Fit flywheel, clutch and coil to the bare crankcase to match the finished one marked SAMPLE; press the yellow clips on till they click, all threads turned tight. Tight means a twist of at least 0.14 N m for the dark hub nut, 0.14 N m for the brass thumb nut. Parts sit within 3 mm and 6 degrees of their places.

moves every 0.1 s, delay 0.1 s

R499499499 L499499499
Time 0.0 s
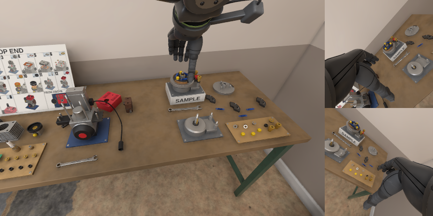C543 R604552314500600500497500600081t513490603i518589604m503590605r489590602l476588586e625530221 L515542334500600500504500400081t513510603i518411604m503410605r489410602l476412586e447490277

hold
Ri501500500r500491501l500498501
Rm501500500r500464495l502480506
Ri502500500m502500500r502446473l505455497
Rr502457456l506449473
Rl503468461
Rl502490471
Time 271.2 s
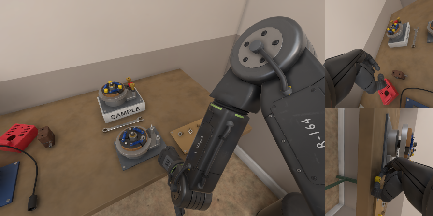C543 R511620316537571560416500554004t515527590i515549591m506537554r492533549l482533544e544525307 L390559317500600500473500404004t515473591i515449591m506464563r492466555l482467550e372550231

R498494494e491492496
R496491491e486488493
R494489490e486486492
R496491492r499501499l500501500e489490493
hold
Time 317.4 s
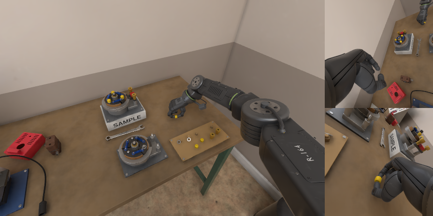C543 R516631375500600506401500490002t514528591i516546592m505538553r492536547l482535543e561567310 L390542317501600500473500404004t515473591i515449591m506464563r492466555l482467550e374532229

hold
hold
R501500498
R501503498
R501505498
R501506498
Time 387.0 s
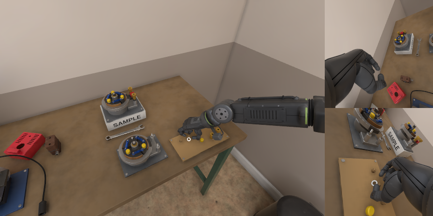C543 R528629344500600500406500534012t514522590i514558591m505536562r492534555l482533550e601551296 L390542317500600500473500404004t515473591i515449591m506464563r492466555l482467550e374532230

R500506499e498505501
Re499503501
hold
hold
hold
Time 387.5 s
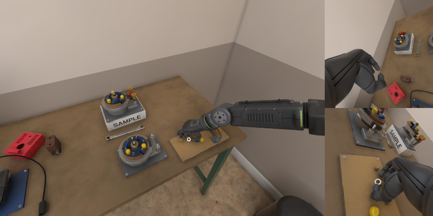C543 R528632344500600500406500534012t514522590i514558591m505536562r492534555l482533550e601552296 L390542317501600500473500404004t515473591i515449591m506464563r492466555l482467550e374533230

Rt501505500i501495500
hold
hold
Ri500496500
Ri500496500
Rt500501500i500496500
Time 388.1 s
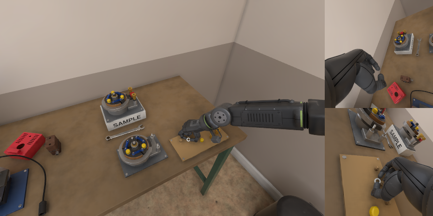C543 R528632344500600500406500534004t515527590i515551591m505536562r492534555l482533550e601552296 L390542317500600500473500404004t515473591i515449591m506464563r492466555l482467550e374533230

Rt500502500i501495500
Rt500503500
Rt500504500i501495500
Rt500504500i500496500
Rt500504500
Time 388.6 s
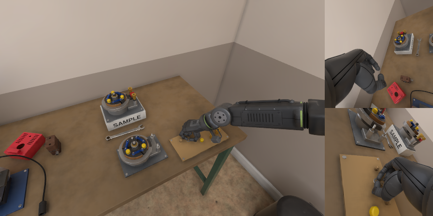C543 R528632344500600500406500534000t515531591i516544592m505536562r492534555l482533550e601552296 L390542317500600500473500404004t515473591i515449591m506464563r492466555l482467550e374533230

Rt500504500i500498500
Rt500504500
Rt500500499
Rt500502498i500496498m500500499r500500499l500500499
Rm500500498r500500498l500500498
Ri501497498m500500497
Rr500500498l501500498
Rm500500498r500501498l501501498
hold
R501500499500501500500r500501499
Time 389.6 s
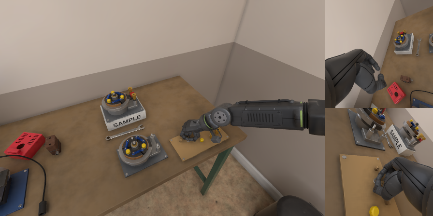C543 R528632344500600500406500534000t514533590i517542591m506536558r492534552l482534547e601552296 L390542317500600500473500404004t515473591i515449591m506464563r492466555l482467550e374533230

R500500497500507500500e499497501
R500500496500513500500m500501499e500494500
R499500494500518500500e503496498
R499500493500519500500e504501497
R498501494501520500500e506506496
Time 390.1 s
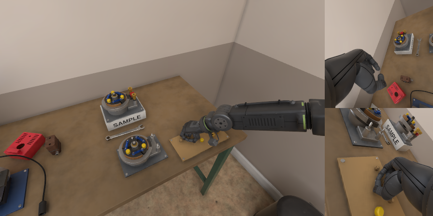C543 R528632343500600500412500547000t514533590i517542591m506537557r492535551l482534546e601551296 L390542317501600500473500404004t515473591i515449591m506464563r492466555l482467550e374533230

R498501495501519500500
R499501497501514500500i500498499
hold
hold
hold
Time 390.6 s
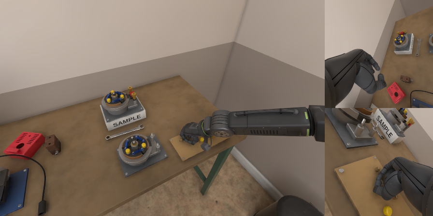C543 R527632341500600500423500564000t514533590i516542591m506537557r492535551l482534546e603553294 L390542317501600500473500404004t515473591i515449591m506464563r492466555l482467550e374532230

hold
R501498499
R501496499t501499500i500502500m500500501r500500501l500500501
R501491499t500493501i499510501m500499503r500500502
R501487499t500488501i498514500m500499504r500500503l500500502
R501484499i498513500m500500504r500500502
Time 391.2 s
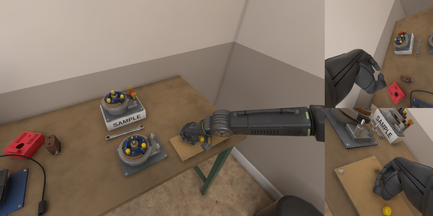C543 R527631341501600500424500564000t515531590i516545592m506537558r492535552l482534547e603553294 L390542317501600500473500404004t515473591i515449591m506464563r492466555l482467550e374532229

R500484499t500493501r500500502
R500488499t500498499l500500501
Rt500499499r500499501
Rl500499501
hold
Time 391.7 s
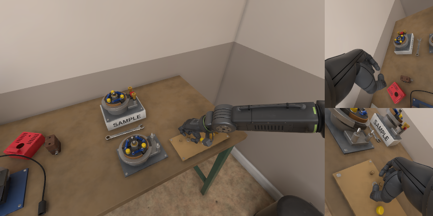C543 R527625341500600500424500564014t514521591i514558592m506537562r492534555l482534549e604550293 L390542317501600500473500404004t515473591i515449591m506464563r492466555l482467550e374532230

hold
R508494498500501501500
R516488496500503501500
R526483494500505500500
R534480492500506500500
R543478490500508500500e527489467
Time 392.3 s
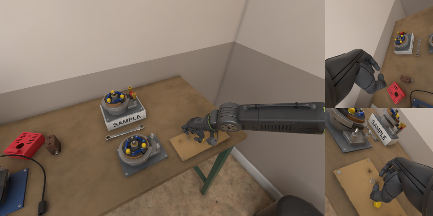C543 R531622340500600501425500566014t514521590i514558592m506537562r492534555l482533550e608549290 L390542317501600500473500404004t515473591i515449591m506464563r492466555l482467550e374532229

R549475489500509500500
R554472488500511500500
R557471487499511500500
R559471486499511500500
R560471486499511500500
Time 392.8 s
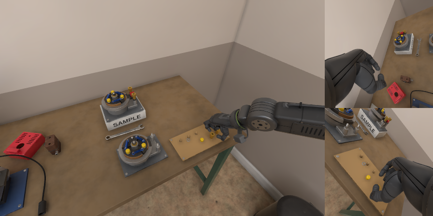C543 R551612336500600501435499576014t514521590i514558592m506537562r492534555l482533550e621546272 L390542317501600500473500404004t515473591i515449591m506464563r492466555l482467550e374532230

R560470486500511499500
R560470486500511499500
R560470486499511499500
R560470487499511500500
R558471487499511500500
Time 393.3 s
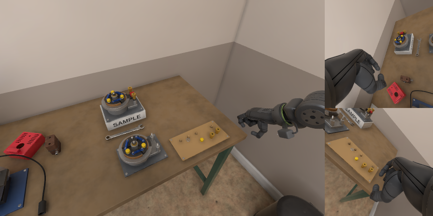C543 R576600331500600501448499585014t514521590i514558592m506537562r492534555l482533550e629551249 L390542317501600500473500404004t515473591i515449591m506464563r492466555l482467550e374532230

R554473488500511500500
R548476489500510499500
R542479490499508499500
R534483492499506499500
R527486494499505499500
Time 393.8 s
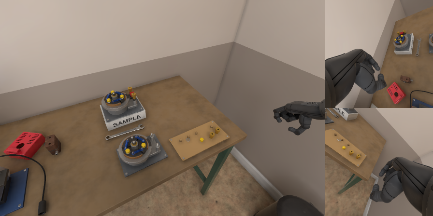C543 R599588326500600501462499593014t514521590i514558592m506537562r492534555l482533550e630557235 L390542317500600500473500404004t515473591i515449591m506464563r492466555l482467550e374532230

R517491496
R508495497500502500500
hold
hold
hold
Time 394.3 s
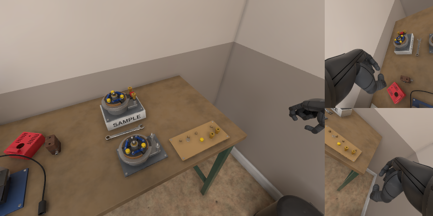C543 R604585325500600500466500594014t514521590i514558592m506537562r492534555l482533550e630557233 L390542317500600500473500404004t515473591i515449591m506464563r492466555l482467550e374532230

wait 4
L500492499e503488498
Re500503502 L500485499e507476495
R500500499 L500479499e511468494
L501479499e512469494
L501484499e509478496
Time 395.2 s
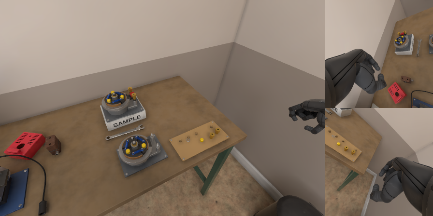C543 R604586325500600500466500594014t514521590i514558592m506537562r492534555l482533550e630558233 L390539317500600500473500404004t515473591i515449591m506464563r492466555l482467550e376526229

hold
hold
hold
hold
hold
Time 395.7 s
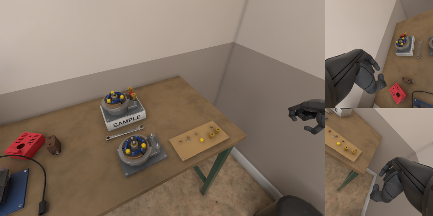C543 R604586325500600500466500594014t514521590i514558592m506537562r492534555l482533550e630559233 L390535318500600500473500404004t515473591i515449591m506464563r492466555l482467550e378521228

L499500498
hold
L498500498
hold
hold
hold
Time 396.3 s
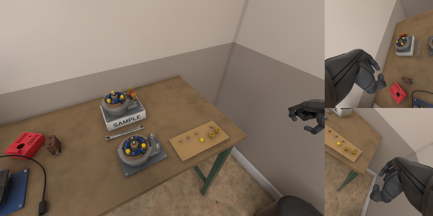C543 R604586325500600500466500594014t514521590i514558592m506537562r492534555l482533550e630559233 L389535317500600500473500404004t515473591i515449591m506464563r492466555l482467550e378521228

hold
L500500498
L501500497500500498500
L501500494501500496500e498505496
L502500492501500493500e497509493
L503500490502500490500e496512491
L505500488502501487500e494518491
L508500487502502485500e494519491
